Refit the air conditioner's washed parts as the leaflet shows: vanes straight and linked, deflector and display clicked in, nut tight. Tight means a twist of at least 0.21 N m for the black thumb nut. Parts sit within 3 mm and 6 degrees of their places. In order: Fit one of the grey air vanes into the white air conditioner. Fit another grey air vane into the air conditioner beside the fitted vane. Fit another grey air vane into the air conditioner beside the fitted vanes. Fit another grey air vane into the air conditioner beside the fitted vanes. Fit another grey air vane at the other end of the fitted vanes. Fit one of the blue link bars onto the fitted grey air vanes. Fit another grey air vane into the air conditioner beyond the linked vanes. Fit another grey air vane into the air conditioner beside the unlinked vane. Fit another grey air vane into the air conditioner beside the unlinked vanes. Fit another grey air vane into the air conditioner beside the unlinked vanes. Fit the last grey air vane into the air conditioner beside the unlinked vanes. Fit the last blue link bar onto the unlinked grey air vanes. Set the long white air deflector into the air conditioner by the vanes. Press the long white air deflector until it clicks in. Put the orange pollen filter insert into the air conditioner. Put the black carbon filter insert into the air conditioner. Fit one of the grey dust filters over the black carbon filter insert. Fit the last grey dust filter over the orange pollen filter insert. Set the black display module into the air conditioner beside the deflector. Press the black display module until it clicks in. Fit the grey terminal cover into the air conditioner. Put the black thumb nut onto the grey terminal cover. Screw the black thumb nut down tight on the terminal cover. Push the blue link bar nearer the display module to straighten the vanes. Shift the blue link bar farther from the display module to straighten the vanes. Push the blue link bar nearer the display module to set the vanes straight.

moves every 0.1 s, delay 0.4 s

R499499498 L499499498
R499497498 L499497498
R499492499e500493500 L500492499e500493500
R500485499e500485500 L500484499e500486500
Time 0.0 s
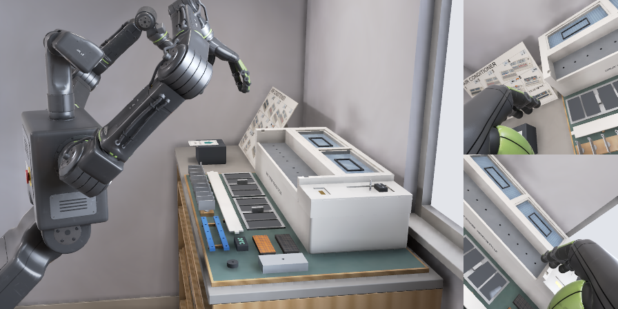C515 R493559626500600500591500541096t515488623i521606624m504606625r487607622l472604602e477539544 L458567730500600500408500460096t515512623i521394624m504394625r487393622l472396602e377567730

R500480498e500480500 L499478498e500480500
R499475498e500479501 L499475498e501478499
R499473498e499478502 L499473498e502477499
R499476499e499479501 L499475499e501478500
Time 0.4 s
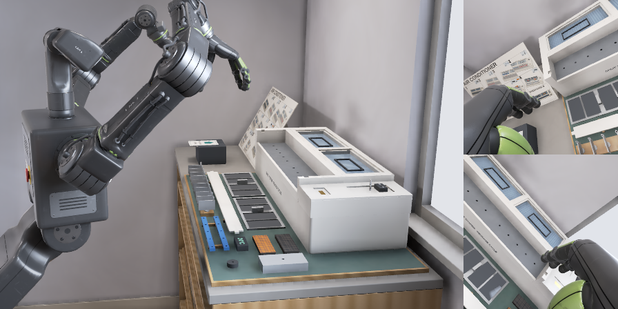C515 R493557626499600500591500541096t515488623i521606624m504606625r487607622l472604602e477537544 L458565730500600500408500460096t515512623i521394624m504394625r487393622l472396602e377566730

R499479499e500479500 L500478499e500479500
R499480499e501479500 L500479498e499480500
R500478498e500479500 L499478498e500479500
R500478497e500480499 L499477498e500480500
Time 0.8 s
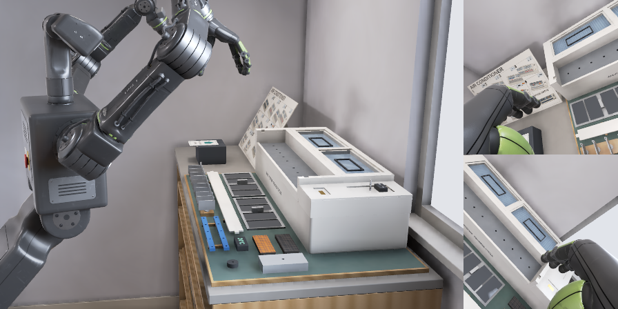C515 R493548626499600500591500541096t515488623i521606624m504606625r487607622l472604602e476528544 L458556730500600500408500460096t515512623i521394624m504394625r487393622l472396602e378556729

R499479498e500480500 L499479498e500480500
R499480498e500480500 L499479498e499480500
R499480499e500480500 L499479498e500480500
R499479498e501480500 L499479499e500480500
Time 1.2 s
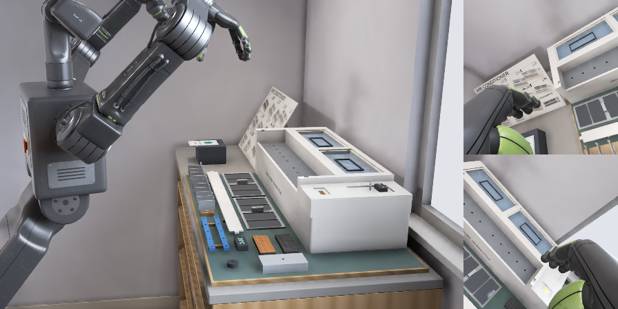C515 R493537627499600500591500541096t515488623i521606624m504606625r487607622l472604602e476519544 L458545730500600500408500460096t515512623i521394624m504394625r487393622l472396602e378547729

R499481498e501481499 L500481499e499481501
R499487498e502483498 L500486498e498484501
R499494498e502491499 L499493498
hold
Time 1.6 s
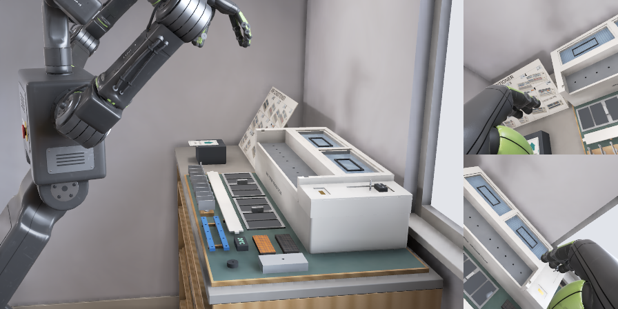C515 R493528626499600500591500541096t515488623i521606624m504606625r487607622l472604602e476510544 L458536730500600500408500460096t515512623i521394624m504394625r487393622l472396602e378538729

hold
hold
hold
hold
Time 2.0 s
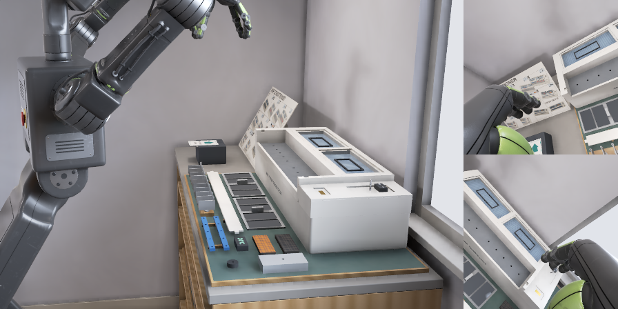C515 R493524626500600500591500541096t515488623i521606624m504606625r487607622l472604602e477503544 L458532730500600500408500460096t515512623i521394624m504394625r487393622l472396602e377532730

hold
Li501500500m501500500r500516501l500505502
Li502500500r500543492l502529507
Li502500500m502500500r502562465l506557491
Lr503547448l507557463
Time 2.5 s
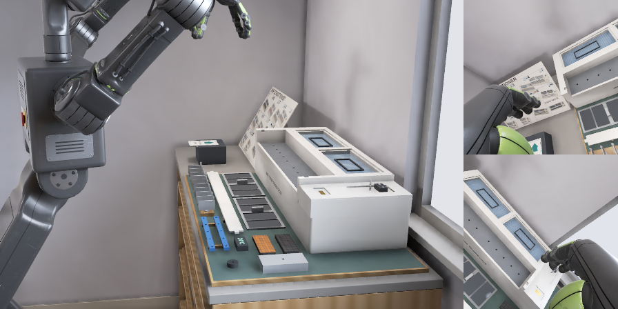C515 R493524626499600500591500541096t515488623i521606624m504606625r487607622l472604602e477503544 L458532730500600500408500460096t515512623i521394624m504394625r487393622l472396602e377532730

Ll504531455
Lr501503481l501507468
Ll500500490
Lr500499496l501500495
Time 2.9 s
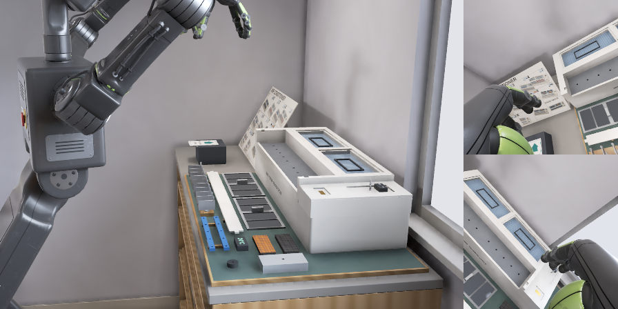C515 R493524626499600500591500541096t515488623i521606624m504606625r487607622l472604602e477503544 L458532730500600500408500460096t515512623i523395624m506394625r489451600l476444602e377532730

hold
Ri501500500m501500500r500484501l500495502 Lr500500498l500500498
Ri502500500r500456492l502471507 Lr500500499
Ri502500500m502500500r502439465l506443491
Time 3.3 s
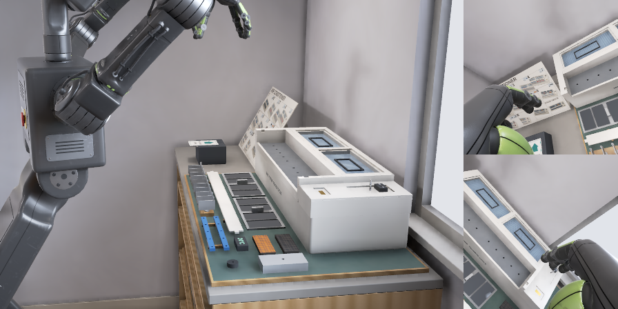C515 R493524626499600500591500541096t515488623i521606624m504606625r487607622l472604602e477503544 L458532730500600500408500460096t515512623i523394624m506394625r490461569l479462562e377532730

Rr503454448l507443463
Rl504469455 Ll500499500
Rl501493468
Rl500500490
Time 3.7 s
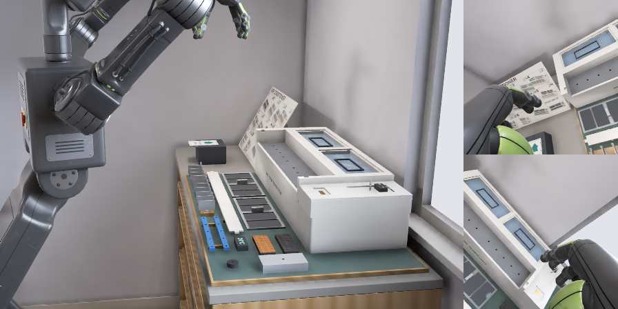C515 R493524626499600500591500541096t515488623i522605624m505606625r487586622l472594606e477503544 L458532730500600500408500460096t515512623i523394624m506394625r490460566l479461560e377532730

Rr500501496l501500495
R500500498500499500500r500501496
R501502498500497501500r500500498l500500498
R502505497499494501500r500500499
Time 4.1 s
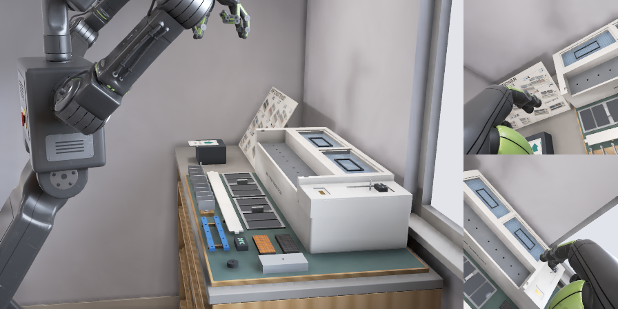C515 R493524626500600500591500541096t515488623i523606624m506606625r490540570l478539562e477503544 L458532730500600500408500460096t515512623i523394624m506394625r490460566l478461559e377532730

R504508495499490502500e513515496
R506512493499487503500e519523494
R509515491499484503500l500501500e520528492
R510517489499482502500e520532490
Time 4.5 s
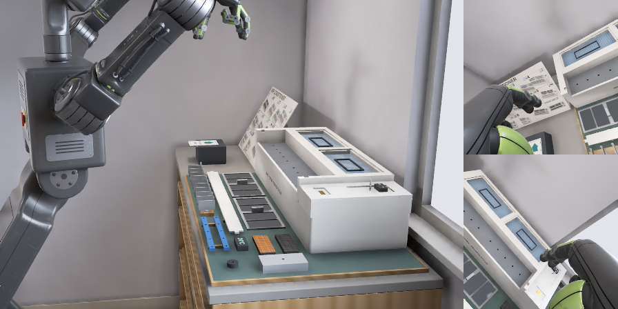C515 R493525626499600500590501544096t515488623i523606624m506606625r490540567l479539559e477504543 L458532730500600500408500460096t515512623i523394624m506394625r490460566l478461559e377532730

R512518486500481501500e520536487
R514520482501481500500e518540484
R517522479502481499500e515543481
R519524476502481497500e512545480
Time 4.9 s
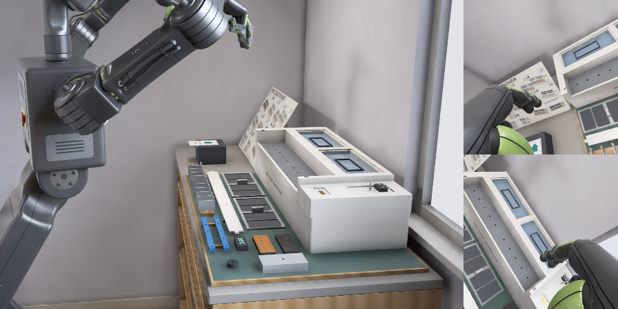C515 R496531624495600497579505562096t515488623i523606624m506606625r490540566l478539559e484513540 L458532730500600500408500460096t515512623i523394624m506394625r490460566l478461559e377532730

R519524473502483496500e507543478
R520525471501484494500e503542478
R519524469501486493500e499540478
R518523469500488492500e495536477
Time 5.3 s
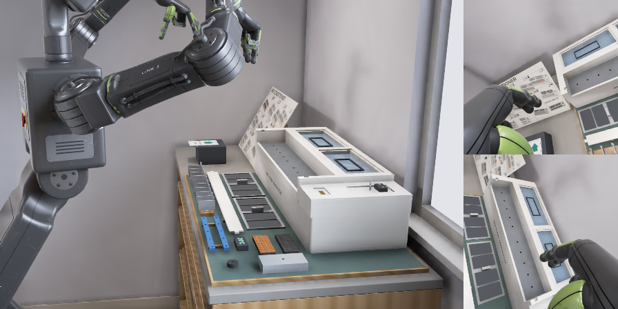C515 R504540616497600498558503582096t515488623i523606624m506606625r490540566l478539559e492530533 L458532730500600500408500460096t515512623i523394624m506394625r490460566l478461559e377532730

R516522469499490492500e493532479
R514519471498492492500e492527481
R512517473498493492500e490521482 Le501501500
R508514477498494493500e491517486
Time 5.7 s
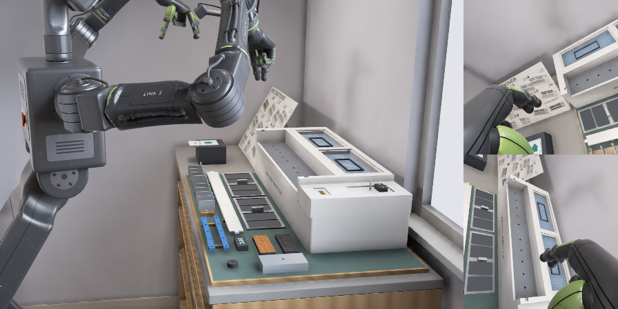C515 R513551604507600501538497593096t515488623i523606624m506606625r490540566l478539559e493548523 L458532730500600500408500460096t515512623i523394624m506394625r490460566l478461559e377532730

R506510481497496494500e492511488
R504507486498497496500e494506492 L499499499
R502503492499498497500e497505496
R500501497
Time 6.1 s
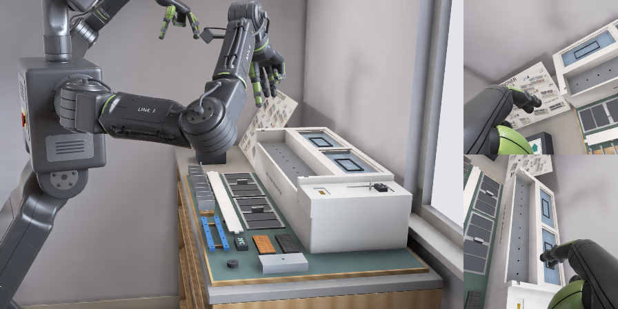C515 R520559592519598500526495596096t515488623i523606624m506606625r490540566l478539559e490560514 L458532730500600500408500460096t515512623i523394624m506394625r490460566l478461559e377532730

hold
hold
hold
hold
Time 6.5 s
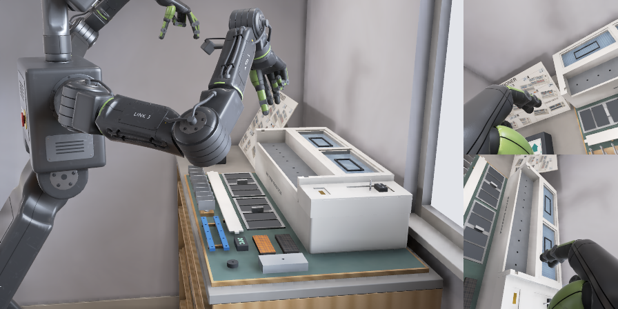C515 R522562587525597499521495598096t515488623i523606624m506606625r490540566l478539559e487564510 L458532729500600500408500460096t515512623i523394624m506394625r490460566l478461559e377532730

hold
hold
R498498499
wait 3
B500501499
B501507496
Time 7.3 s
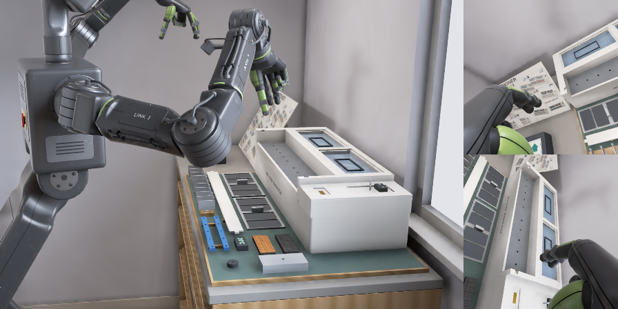C515 R522562587525597499522495598096t515488623i523606624m506606625r490540566l478539559e487564510 L458532729500600500408500460096t515512623i523394624m506394625r490460566l478461559e377532730

B503517492
B506528487
R497498506499500500500 B508536483
B509544479
B510551476
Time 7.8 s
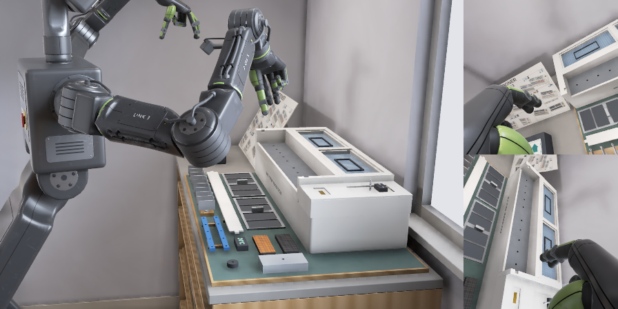C515 R522562586525597499522495597096t515488623i523606624m506606625r490540566l478539559e486564511 L458532729500600501408500460096t515512623i523394624m506394625r490460566l478461559e377532731

B512555473
B513558471
B513559471
B512558472
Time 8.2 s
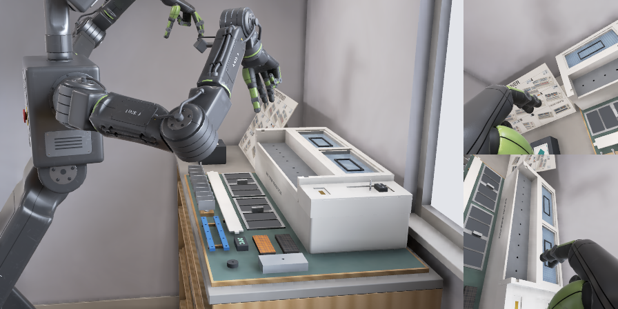C515 R518562596525597497527496596096t515488623i523606624m506606625r490540566l478539559e479564522 L462532742500600500406500465096t515512623i523394624m506394625r490460566l478461559e380532746

B512555473
B511552474
B509546477
B507539481
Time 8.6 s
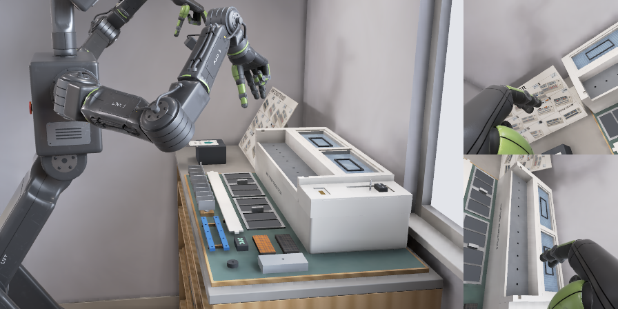C515 R512562610524597495535496594096t515488623i523606624m506606625r490540566l478539559e467564539 L469532760500600500404500473096t515512623i523394624m506394625r490460566l478461559e389532772

B506531486
B505521490
B502511494
hold
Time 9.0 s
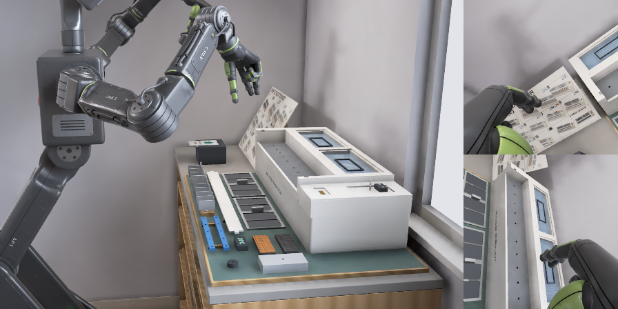C515 R508562624524597493542496591096t515488623i523606624m506606625r490540566l478539559e457564556 L476532777500600500402500481096t515512623i523394624m506394625r490460566l478461559e397532794

hold
hold
hold
hold
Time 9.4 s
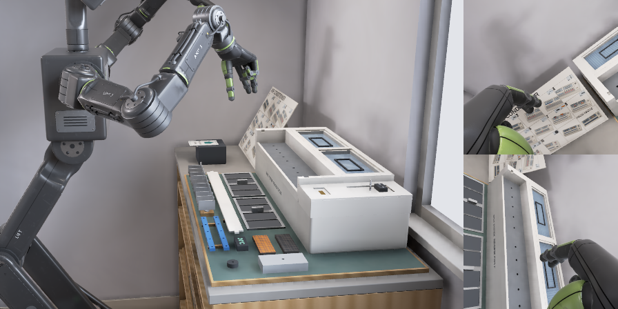C515 R507562630524597492545496589096t515488623i523606624m506606625r490540566l478539559e453564563 L480532784500600500401500484096t515512623i523394624m506394625r490460566l478461559e402532804

hold
hold
hold
hold
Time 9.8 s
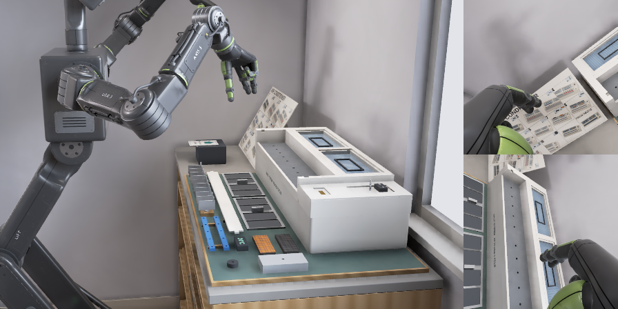C515 R506562628524597493545496589096t515488623i523606624m506606625r490540566l478539559e453564564 L480532783500600501401500484096t515512623i523394624m506394625r490460566l478461559e402532804

L498503492501501500500t500489501i500515501m500512500
L497510485501504500500
L497519480502508500500t500486501i501512500m500512500
L496525477503512499500t500488500i501511500m500512500
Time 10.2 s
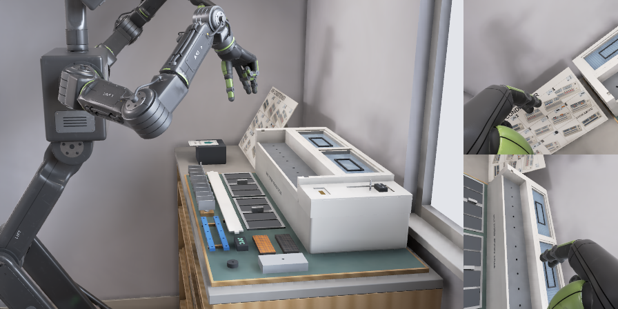C515 R507562629524597492545496589096t515488623i523606624m506606625r490540566l478539559e453564564 L480532784500600500401500484096t515512623i523394624m506394625r490460566l478461559e402532804

L496529476504514499500t500488500i500512500m500512500
L496530477504514499500t500489500i500512500m500512500
L496531478503514499500t500489500i500512500m500512500
L496531477503514499500t500490500i500512500m500512500
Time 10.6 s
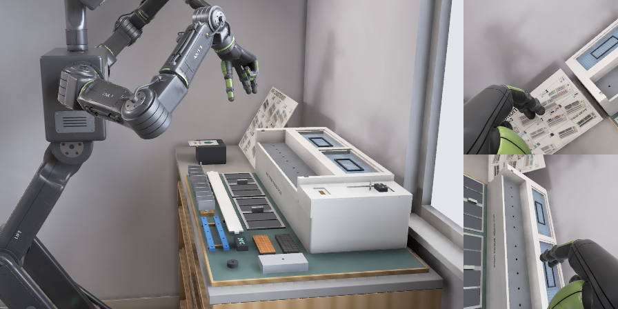C515 R507562629524597493545496589096t515488623i523606624m506606625r490540566l478539559e453564564 L479537778500600502400500490078t515500624i523410625m506406625r490460566l478461559e401534805

L496531478503514499500t500490500i500513500m500512500
L496531478503514499500t500490500i500506500m500512500e496509503
L496531479503514498500t500490500i500506500m500505500e496507502
R499499500 L496531479503514498500t500491500m500506500
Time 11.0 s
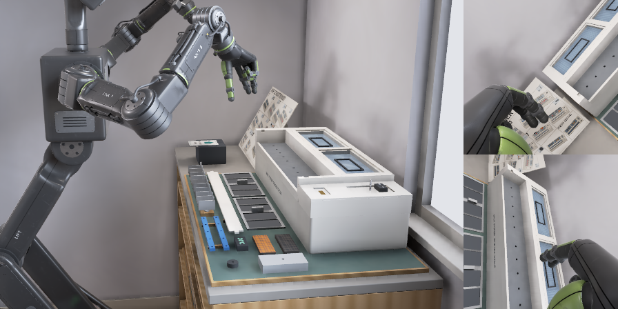C515 R507562629524597493545496589096t515488623i523606624m506606625r490540566l478539559e453564564 L478550768503600508401502511048t515486625i524425626m506421625r490460566l478461559e399540807

L496531479503514498500t500495499i499505499m500504499
L496531479503514498500t502483494i498511497m500511496r500499498l501500498
L496531480503514497500t500495499i500503499m500503499r500500499l501500500
L496532480502514497500t501488496i500505498m500505498r500500498l500500498
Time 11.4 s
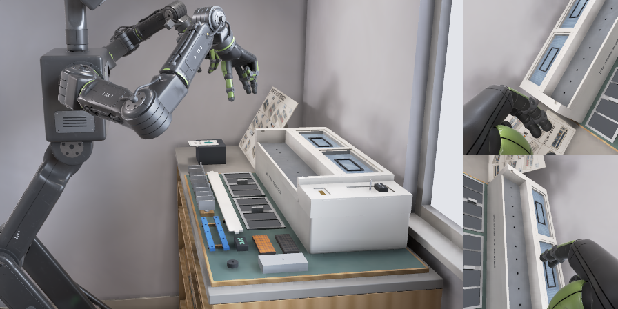C515 R507562629524597493545496589096t515488623i523606624m506606625r490540566l478539559e453564564 L477564759507599512405502533023t515474625i524436626m506435626r490460566l478461559e397544808

L496532480502513497500t499506502i501496501m500497501r500500501l500500501
L496532480502514497500t499507503i501495502m500496502
L496532480502514497500t499509503
L496532480502514497500
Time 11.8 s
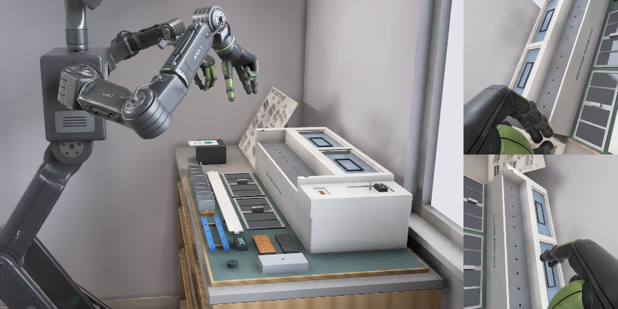C515 R507562629524597493545496589096t515488623i523606624m506606625r490540566l478539559e453564564 L476577751512598515413503550002t516461622i523444624m506443623r490460565l479461559e398548809

L496532480502514497500i500499500e510507498
L496532481502514496500e510505497
L496532481501514496500
L496532482501514496500
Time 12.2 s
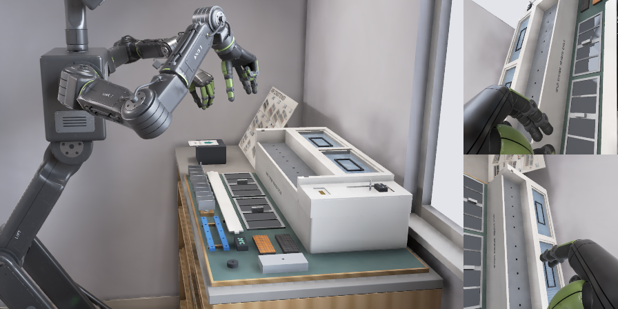C515 R507562629524597493545496589096t515488623i523606624m506606625r490540566l478539559e453564564 L476591742519597515426504567009t515465624i524441625m506440625r490460566l479461559e400552809

L496532482501514496500
L497533482501514496500
L497533483501514497500
L497533484501514496500
